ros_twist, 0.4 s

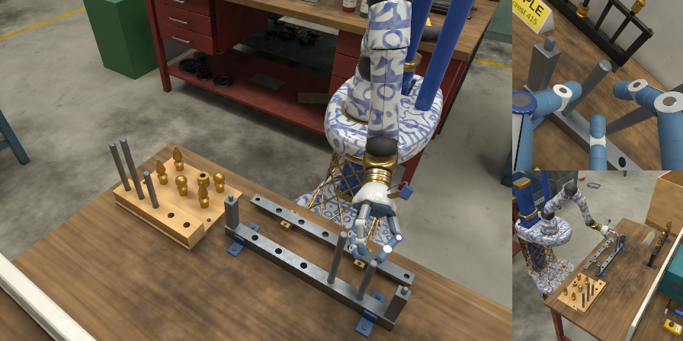R 607 188 144, 89 26 -38, 29 -96 2, 38, tips 0 -27 147, 23 13 147, -23 14 147. Base. Camera 1081 213 777, -61 -38 -69, -53 85 0

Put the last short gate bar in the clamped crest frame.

twist: {linear: {x: -0.050, y: -0.180, z: 0.035}, angular: {x: 0.00, y: -0.05, z: -0.28}}
gripper: {position: 0.039}
thumb: {thumb_x: 0.000, thumb_y: 0.000, thumb_z: 0.000}
index: {index_x: 0.000, index_y: 0.000, index_z: 0.000}
middle: {middle_x: 0.000, middle_y: 0.000, middle_z: 0.000}
cmd_vel: {linear: {x: 0.000, y: 0.000}, angular: {z: 0.000}}
